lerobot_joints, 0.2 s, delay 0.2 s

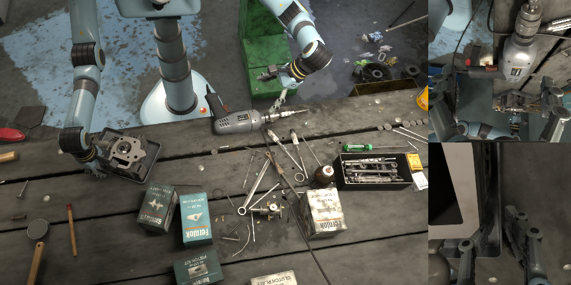R joints 58 -3 45 -2 -100 113, 651 -214 19, 0 -1 -100, 93 -36 0, 17. L joints 25 48 96 85 -108 118, 447 365 123, 1 -55 -83, 99 14 -8, 104. Torso joints 396. Camera 1063 175 1019, -45 0 -90, 5 100 -2
{"right_j1.pos": 58.4, "right_j2.pos": -2.8, "right_j3.pos": 44.8, "right_j4.pos": -2.2, "right_j5.pos": -99.8, "right_j6.pos": 112.9, "right_grip.pos": 16, "left_j1.pos": 25.2, "left_j2.pos": 47.6, "left_j3.pos": 96.2, "left_j4.pos": 84.9, "left_j5.pos": -108.1, "left_j6.pos": 118.2, "left_grip.pos": 100, "t1.pos": 395.6}

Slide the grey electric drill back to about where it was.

{"right_j1.pos": 58.3, "right_j2.pos": -2.9, "right_j3.pos": 44.9, "right_j4.pos": -2.2, "right_j5.pos": -99.9, "right_j6.pos": 112.9, "right_grip.pos": 0, "left_j1.pos": 25.1, "left_j2.pos": 47.7, "left_j3.pos": 96.3, "left_j4.pos": 85.0, "left_j5.pos": -108.1, "left_j6.pos": 118.2, "left_grip.pos": 100, "t1.pos": 395.6}
